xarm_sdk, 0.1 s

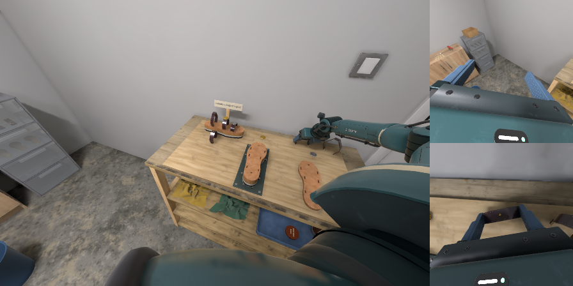R 442 -724 841, 47 -29 -83, -52 -86 0, 74. L 400 417 1234, 95 11 -29, -1 -92 -39, 110. Base. Head -26 40. Camera 106 -37 1325, 69 -33 -64, -43 -90 0
right.set_servo_cartesian([441.6, -724.4, 840.7, -180.0, -33.5, -31.2])
right.set_gripper_position(571)
left.set_servo_cartesian([399.6, 416.7, 1234.3, -127.0, -60.9, -50.1])
left.set_gripper_position(850)
base.move(0.0, 0.0, 0.0)
head.move(-25.6, 39.9)

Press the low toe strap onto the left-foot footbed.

right.set_servo_cartesian([441.5, -724.5, 840.7, -180.1, -33.6, -31.1])
right.set_gripper_position(494)
